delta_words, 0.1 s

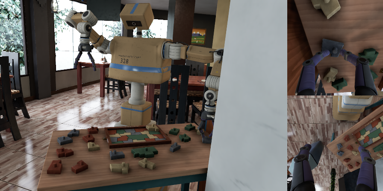R -353 171 1370, 0 100 0, 91 0 -41, 126, tips 0 -74 146, 0 74 147. L 387 497 1180, 0 100 0, -98 0 -22, 27, tips 0 21 146, 0 -23 146. Base. Camera 1261, 1 23 97, 100 -5 0

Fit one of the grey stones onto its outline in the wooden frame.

R right 0 tipaway 0 L down 7 tipaway 0 close 8t500495500i500504500 B500500500
